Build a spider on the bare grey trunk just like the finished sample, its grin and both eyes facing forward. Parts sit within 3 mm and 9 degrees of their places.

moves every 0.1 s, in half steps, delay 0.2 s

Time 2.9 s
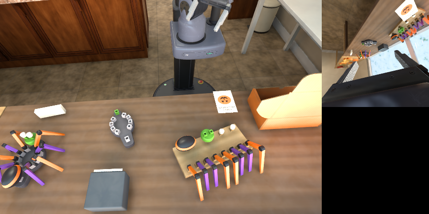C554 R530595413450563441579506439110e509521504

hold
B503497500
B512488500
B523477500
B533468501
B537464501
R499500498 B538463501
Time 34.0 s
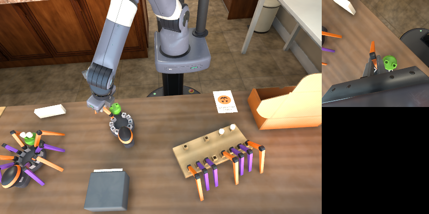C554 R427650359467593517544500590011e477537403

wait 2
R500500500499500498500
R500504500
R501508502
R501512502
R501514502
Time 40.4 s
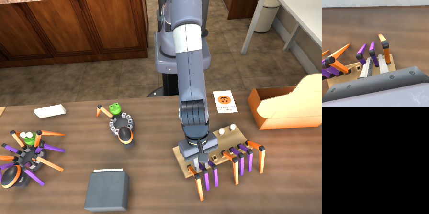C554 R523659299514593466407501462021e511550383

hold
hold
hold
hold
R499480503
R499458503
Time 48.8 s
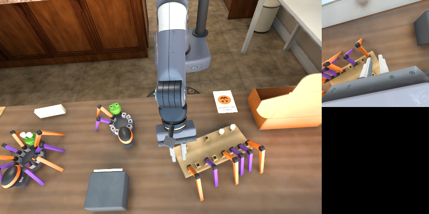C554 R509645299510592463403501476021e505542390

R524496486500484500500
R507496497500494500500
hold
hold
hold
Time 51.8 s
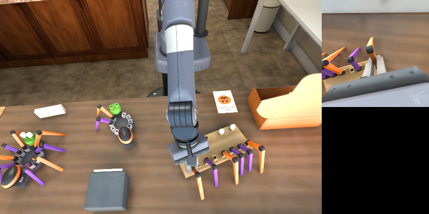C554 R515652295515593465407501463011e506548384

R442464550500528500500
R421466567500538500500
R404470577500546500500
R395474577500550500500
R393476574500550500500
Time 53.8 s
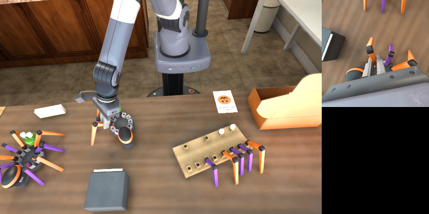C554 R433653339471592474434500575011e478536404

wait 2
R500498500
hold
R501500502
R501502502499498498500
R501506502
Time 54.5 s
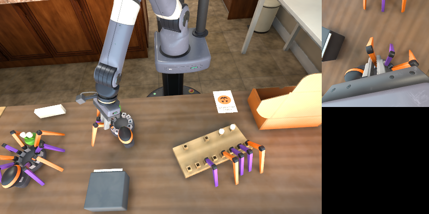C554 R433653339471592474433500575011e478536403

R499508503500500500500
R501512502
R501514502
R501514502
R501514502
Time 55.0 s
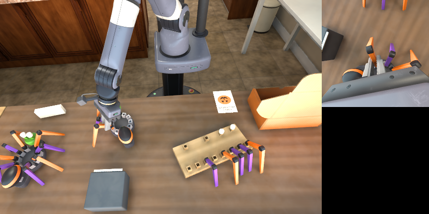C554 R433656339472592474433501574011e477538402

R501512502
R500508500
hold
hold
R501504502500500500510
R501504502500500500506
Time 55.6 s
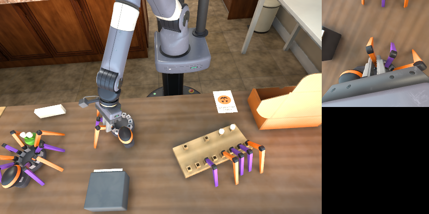C554 R433659339472592474433501574011e476539401

R500502500
hold
hold
hold
hold
hold
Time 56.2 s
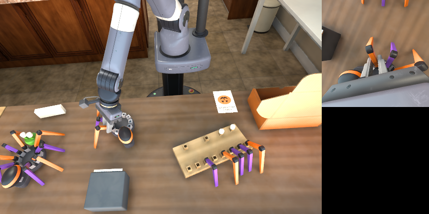C554 R433659339472592474433501574017e476539401

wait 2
R503484501
R503468501
R501458502
R500458500
R507464497500496500500
R521470492500492500500
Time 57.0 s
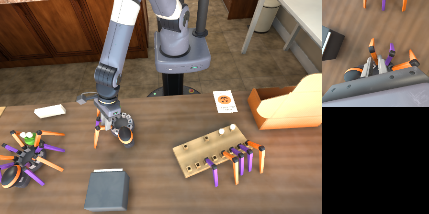C554 R434653339472592474433501574017e478536403

R543478484499484498500
R569482473499476498504
R594488464497466499500
R611494458497460499500
R617496452497458499500
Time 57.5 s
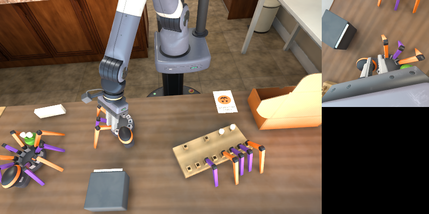C554 R445646334476592469423501564021e483533406

R619498452499458498500
R619500452500456500500
R620502453500456500500
R620504453500458500500
R621504451498458501500
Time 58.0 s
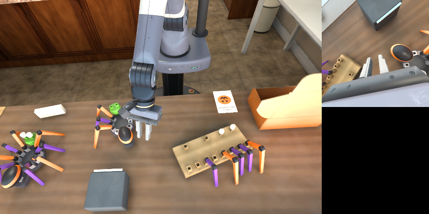C554 R480646320492592462403502525021e496533402

R619504452501458502500
R620504453501456502500
R617504452500458500500
R613502454502460499500
R597500462502464499500
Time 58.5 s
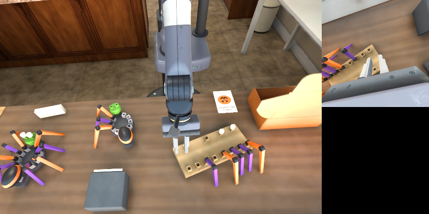C554 R510647308504592462401500489021e506537395

R580500468502470499500
R552500479500480500500
R528502489500490500500
R510500497
hold
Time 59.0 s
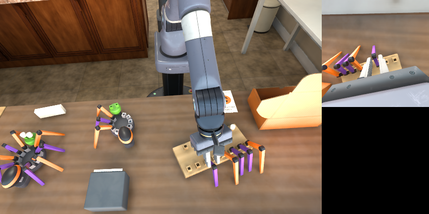C554 R532648299514593466407500463021e515545388

hold
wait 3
R496498502
hold
hold
R499498503
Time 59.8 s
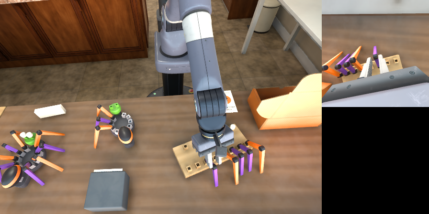C554 R532648298514593466407500463021e515545387

hold
R501502502500498500500
R501508502
R500516500
R500522500
R498526501
R499526503
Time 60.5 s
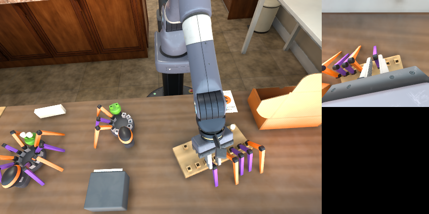C554 R532651298514593466408500462021e515546387

R499520503
R499512503
R499506503500500500479
hold
hold
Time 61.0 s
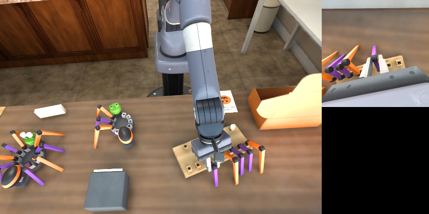C554 R532657298514593466408500462016e515549384

hold
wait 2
R499478503
R497458504
R489454505500502500500
R478460509500504500500
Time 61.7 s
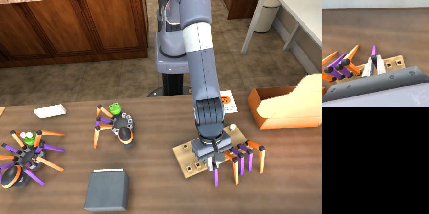C554 R532654298514593466408500462012e515547386

R452464516500510500500
R424464526499516498500
R399470535499520498500
R380472542498524501500
R371476546498526501500
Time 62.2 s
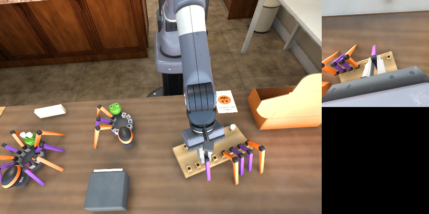C554 R520644303512593464405501470012e508539393

R371478546500528500500
R371480546500528500500
R370482547501528502500
R370484547501526502500
R371488546500526500500
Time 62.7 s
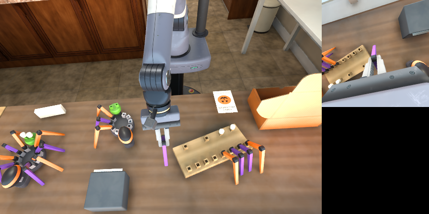C554 R485638315503592462400501495012e495532404

R371496546500528500500
R378502546499526503500
R393512541499522503500
R414522533500518500500
R442534522500514500500
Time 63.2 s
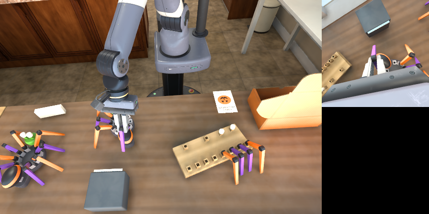C554 R451637327493592462402500519012e483531409

R467546514
R487550506
R496544502
R501528502
R503514501
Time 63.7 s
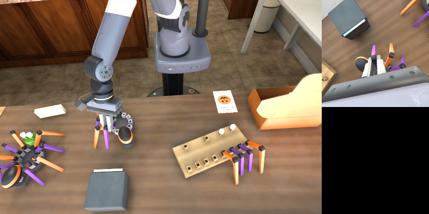C554 R440648331490592463404500527012e477536405

R501504502500502500500
hold
hold
hold
hold
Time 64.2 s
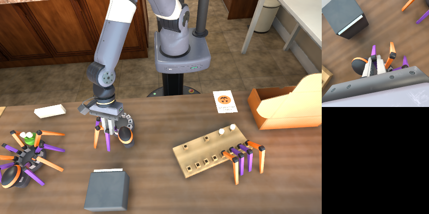C554 R440651331490592463404500527012e476537404

hold
R503500501
R504500500
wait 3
R499500503
R499502503501500502500
R499506503
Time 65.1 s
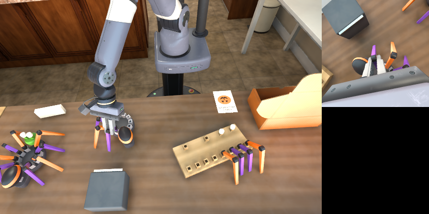C554 R440651331490592463404500527012e477537404

R501508502
R499512503
R501514502
R501514502
R501516502
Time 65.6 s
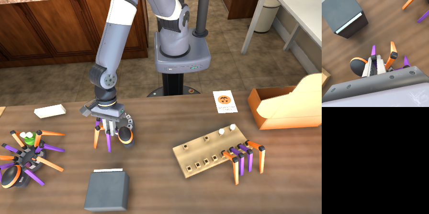C554 R440654331489592463404500527012e476538402

R501512502
R501508502
hold
hold
R501502502502500499510
R501502502502500499505
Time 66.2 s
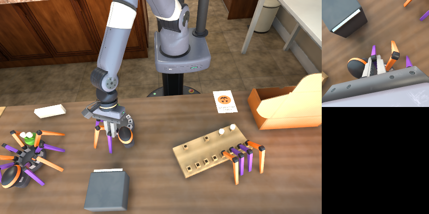C554 R440657331489592463404499527012e475539401

hold
hold
hold
hold
R498484501
R501468502
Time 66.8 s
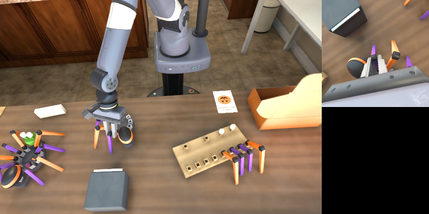C554 R440657331489593464404500527017e475540401

R509456500498498501500
R522456500497496499500
R547462495496492500500
R574470493496490500504
R599478490496486500500
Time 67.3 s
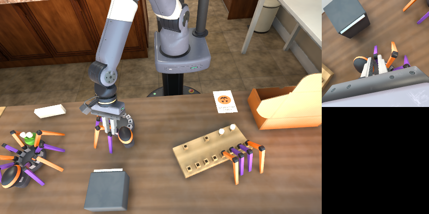C554 R443648331490592462403500525017e480534406

R616484486496482500500
R622490486497482499500
R626494486498482501500
R627498488504482503500
R626500486506482504500
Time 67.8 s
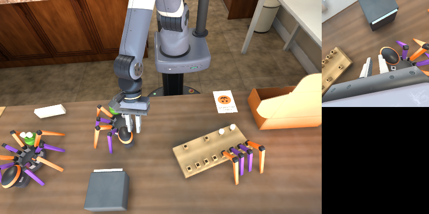C554 R469644327495591458401500513021e491530408

R625502487508482503500
R625502487511482504500
R625502487515482504500
R623504487518482505500
R625502487520482504500
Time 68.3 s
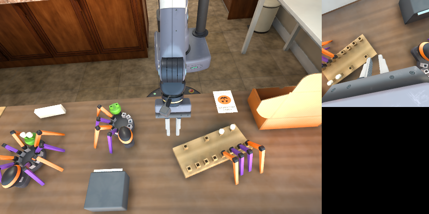C554 R507644323498594465400496494021e509531404

R625502487522484505500
R626500486527482505500
R624500485529482504500
R624500485532482502500
R620500487533482504500
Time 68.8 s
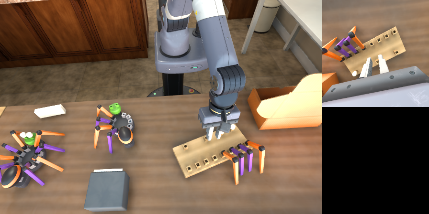C554 R538645320497598483402493479021e522538396

R602498491530486503500
R585496492528488502500
R555496494521492501500
R528498498511496499500
R511496499
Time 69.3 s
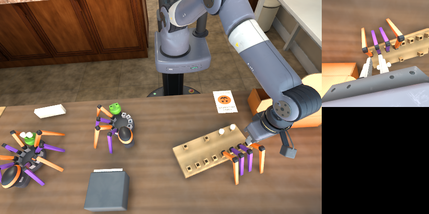C554 R567645316494599511407498464021e538559383

R500496500
hold
R496498502500500500500
hold
hold
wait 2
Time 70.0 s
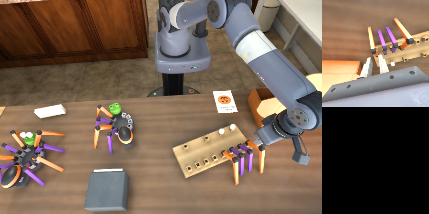C554 R571645316494599516407500462021e541565380

R496498502
hold
R496498502
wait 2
R498506501
R500514500
R500526500
R500530500
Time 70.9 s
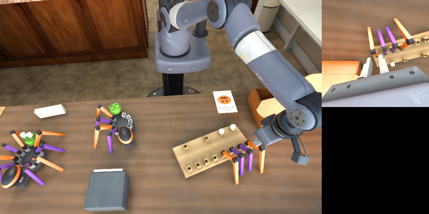C554 R571647315494599516407500462021e541565380

R498530501
R496526502
R496520502
R498512501500500500479
hold
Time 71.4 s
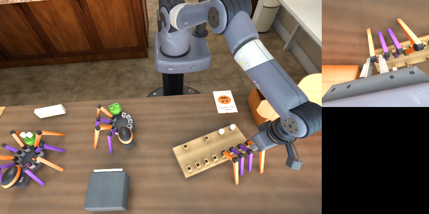C554 R571654315494599516407500462021e541569379

R499500503
hold
hold
hold
R498478501
R498456501
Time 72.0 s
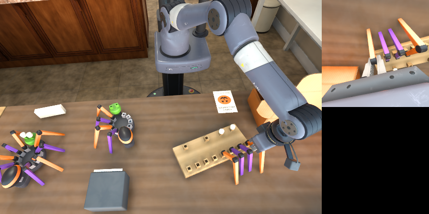C554 R571655315493598516407500462012e541569378

R498438501
R496430502500502500500
R489422505500506500500
R478420506500514500500
R454424511500532500500
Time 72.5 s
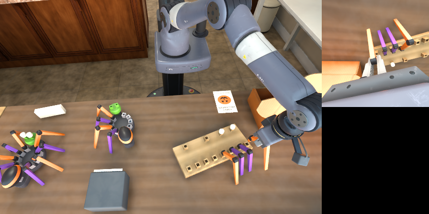C554 R571641315494599516407500463012e540563381

R430438516500548500500
R405456524500564500500
R392474530500576500500
R381492535500584500500
R381506539500586500500
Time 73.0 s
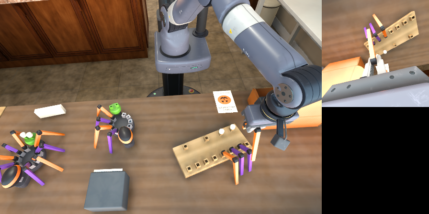C554 R554626319501599517400500505012e526546389

R383518543500586500500
R384524545500586500500
R386530548501586502500
R389532551501586502500
R392534552501586502500
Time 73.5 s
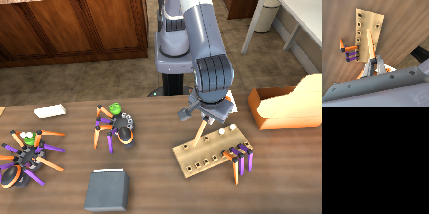C554 R522630330513599511434501576012e508533400

R396534552499586503500
R401532552499584503500
R405530552500584500500
R407528551500584500500
R412526552501584502500
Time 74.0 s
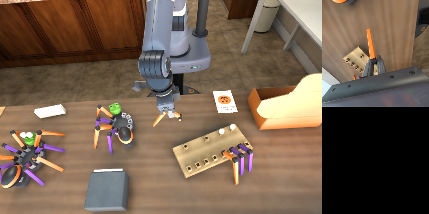C554 R494639344517599498509500600012e496528410

R415522550501586502500
R416518547501586502500
R418516546501586502500
R422514542501584502500
R423512539500584500500
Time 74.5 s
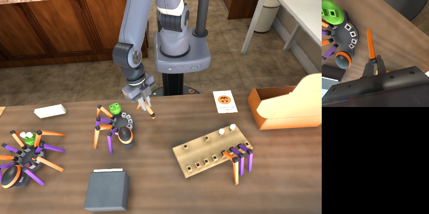C554 R470646357510599487578500562012e488525417

R430510534502580499500
R438508528503572501500
R448506521501560502500
R466506512501540502500
R481504507500520500500
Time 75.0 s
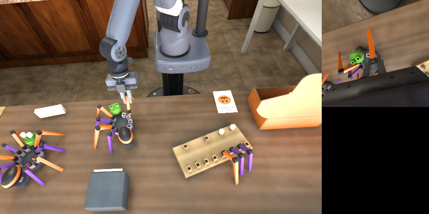C554 R452649366499599484600500494012e482526420

R493502503500508500500
R499502503
hold
R500500500500500500500
hold
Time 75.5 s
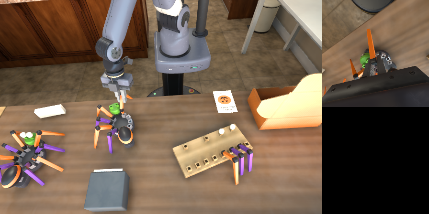C554 R448650367497599484598500480012e481526420

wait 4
R503500501
hold
hold
hold
R503500501
R503502501
R503506501
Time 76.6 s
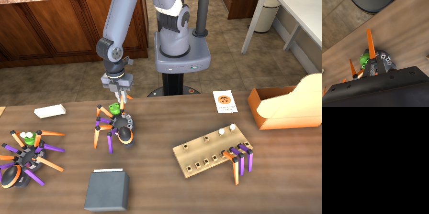C554 R448650367497599484598500480012e481526419

R501510502
R501512502
R500514500
R501516502
R501516502
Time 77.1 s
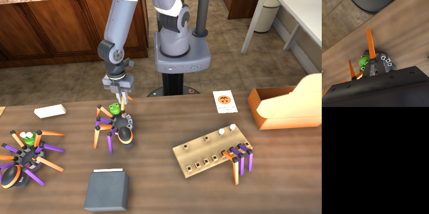C554 R448653367497599484598500480012e480527418

R501512502499500498500
R501508502
hold
hold
R500504500502500499510
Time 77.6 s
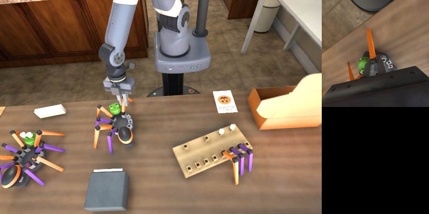C554 R448655367497599484598499479012e479528416

R500504500502500499505
hold
hold
R501498502
hold
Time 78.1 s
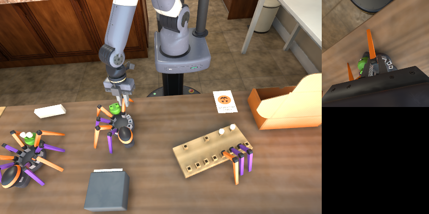C554 R449656367497599484598499479017e479529416

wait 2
R500478500
R502458499
R508446498498494501500
R517444494496484502500
R537454484492466506500
R557466475489448510503
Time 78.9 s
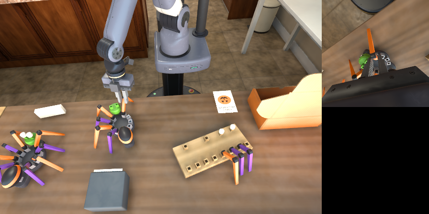C554 R450647367497599483598500483017e484524422

R575480466487430515500
R587488460487418519500
R597498458489412523500
R597502458490412525500
R597506458492410526500
